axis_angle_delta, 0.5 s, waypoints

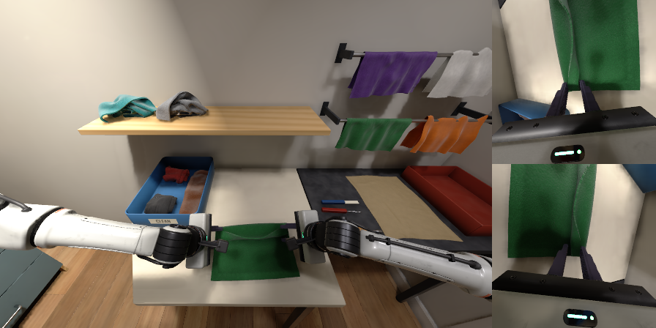R 464 -139 29, 51 24 -83, 85 3 53, 31. L 456 95 30, 52 -20 -83, -85 -3 -53, 31. Base. Head 0 38. Camera 156 0 576, 79 0 -61, 0 -100 0

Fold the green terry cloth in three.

right position: -3.2 -0.1 1.1; rotation: -0.13 0.99 0.08 4.4; gripper: 3.1
left position: -3.1 -0.1 1.2; rotation: 0.00 1.00 -0.01 4.3; gripper: 3.1
base: 0.0 0.0 0.0
